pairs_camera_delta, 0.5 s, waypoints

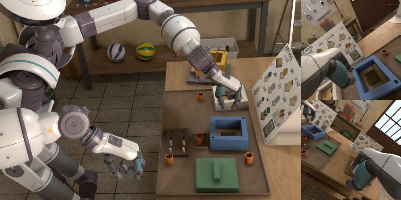R -68 223 1050, 9 82 57, 99 -3 -13, 21, tips 21 29 153, 23 86 155, 9 55 93. L 337 23 1507, 11 81 57, -98 1 17, 7, tips 22 -38 153, 23 -78 155, 9 -55 93. Base. Camera 1054, -10 -82 -57

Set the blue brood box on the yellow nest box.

R: position x=+0 y=+0 z=+0 rotation rx=+0.1 ry=+0.0 rz=-0.1 grip=-1 thumb thumb_x=+0 thumb_y=+0 thumb_z=+0 index index_x=+0 index_y=+0 index_z=+0 middle middle_x=+0 middle_y=+0 middle_z=+0 | L: position x=-5 y=+60 z=-26 rotation rx=+0.1 ry=+0.4 rz=+0.3 grip=-1 thumb thumb_x=+0 thumb_y=+0 thumb_z=+0 index index_x=+0 index_y=+0 index_z=+0 middle middle_x=+0 middle_y=+0 middle_z=+0 | base forward=+0 left=+0 turn_left=+0.0
